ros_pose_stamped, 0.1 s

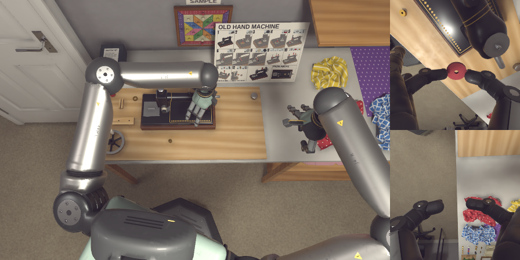R 544 -270 378, 0 0 -100, 89 45 0, 30, tips 0 -25 129, 23 102 129, 0 23 131, -23 103 129. L 581 90 223, 2 1 -100, 96 -28 2, 23, tips 0 23 129, 23 -80 145, 0 -18 130, -23 -78 145. Base. Camera 154 -66 1199, 31 14 -94, 40 -92 -1
right_pose: {position: {x: 0.5439, y: -0.2697, z: 0.3782}, orientation: {x: -0.525, y: -0.851, z: 0.001, w: 0.001}}
right_gripper: {position: 0.0304}
right_thumb: {thumb_x: 0.0000, thumb_y: -0.0250, thumb_z: 0.1292}
right_index: {index_x: 0.0230, index_y: 0.1023, index_z: 0.1295}
right_middle: {middle_x: 0.0000, middle_y: 0.0231, middle_z: 0.1306}
right_ring: {ring_x: -0.0230, ring_y: 0.1027, ring_z: 0.1289}
left_pose: {position: {x: 0.5813, y: 0.0901, z: 0.2227}, orientation: {x: 0.801, y: 0.599, z: 0.012, w: 0.003}}
left_gripper: {position: 0.0232}
left_thumb: {thumb_x: 0.0000, thumb_y: 0.0230, thumb_z: 0.1293}
left_index: {index_x: 0.0230, index_y: -0.0796, index_z: 0.1446}
left_middle: {middle_x: 0.0000, middle_y: -0.0180, middle_z: 0.1304}
left_ring: {ring_x: -0.0230, ring_y: -0.0777, ring_z: 0.1451}
base: {forward: 0.0000, left: 0.0000, turn_left: 0.000}

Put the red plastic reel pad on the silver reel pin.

right_pose: {position: {x: 0.5440, y: -0.2697, z: 0.3784}, orientation: {x: -0.525, y: -0.851, z: 0.001, w: 0.001}}
right_gripper: {position: 0.0308}
right_thumb: {thumb_x: 0.0000, thumb_y: -0.0247, thumb_z: 0.1291}
right_index: {index_x: 0.0230, index_y: 0.1028, index_z: 0.1295}
right_middle: {middle_x: 0.0000, middle_y: 0.0233, middle_z: 0.1307}
right_ring: {ring_x: -0.0230, ring_y: 0.1028, ring_z: 0.1288}
left_pose: {position: {x: 0.5952, y: 0.1270, z: 0.2691}, orientation: {x: 0.772, y: 0.635, z: 0.012, w: 0.003}}
left_gripper: {position: 0.0085}
left_thumb: {thumb_x: 0.0000, thumb_y: 0.0168, thumb_z: 0.1266}
left_index: {index_x: 0.0230, index_y: -0.0791, index_z: 0.1449}
left_middle: {middle_x: 0.0000, middle_y: -0.0090, middle_z: 0.1261}
left_ring: {ring_x: -0.0230, ring_y: -0.0781, ring_z: 0.1449}
